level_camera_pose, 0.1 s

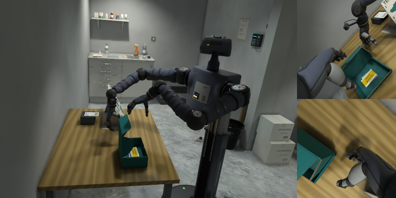R -157 713 1412, 67 74 -1, -72 64 -28, 80, tips 15 -1 124, 21 94 125, 4 95 126, -13 95 121, -28 96 107. L -20 545 1260, -7 100 1, 99 7 -11, 90, tips 15 6 125, 21 -99 126, 4 -99 125, -13 -100 122, -28 -99 105. Base. Camera 861, 3 34 94, 100 -8 0
R461678603567574499428564472080t500500500i500500500m500500500r500500500l500500500 L495636565493600501599507489090t500500500i500500500m500500500r500500500l500500500 B500500500

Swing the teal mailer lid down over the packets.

Ri499501501l500501500 L486645562491600501598509484089t500499500m500501500
